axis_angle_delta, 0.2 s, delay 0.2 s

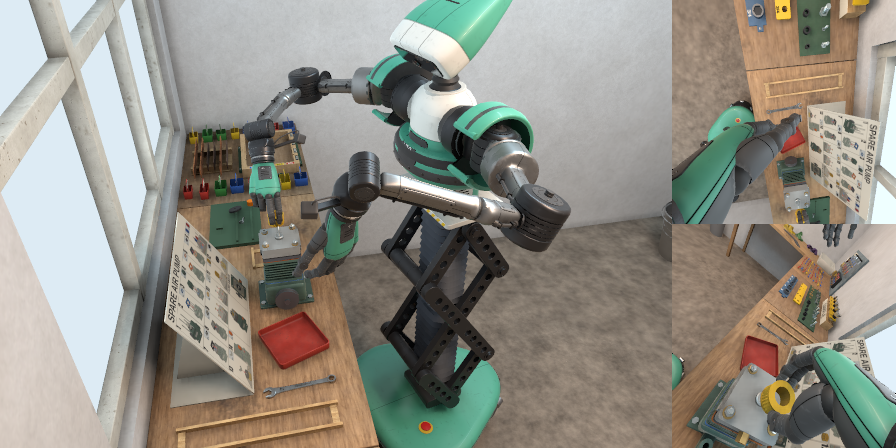R 443 -92 260, -1 0 -100, 27 96 -1, 34, tips 15 23 124, 24 72 125, 6 72 125, -10 43 56, -22 42 51. L 501 302 450, 32 -85 -41, 8 -41 91, 10, tips 69 -88 87, 29 -109 120, 5 -116 127, -18 -110 121, -41 -93 104. Base. Camera 768 1110 1057, -32 -77 -56, -91 40 -4

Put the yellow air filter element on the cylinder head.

right position: -0.1 0.9 0.0; rotation: 0.17 -0.16 0.97 0.8; gripper: 1.9; thumb: 0.1 0.9 -0.2; index: 0.0 -0.5 -0.1; middle: 0.0 -0.5 -0.1; ring: 0.0 -0.1 0.0; little: 0.1 -0.1 0.1
left position: 0.0 0.0 0.0; gripper: 1.0; thumb: -0.1 0.1 0.0; index: 0.0 0.0 0.0; middle: 0.0 0.0 0.0; ring: 0.0 0.0 0.0; little: 0.0 0.0 0.0
base: 0.0 0.0 0.0
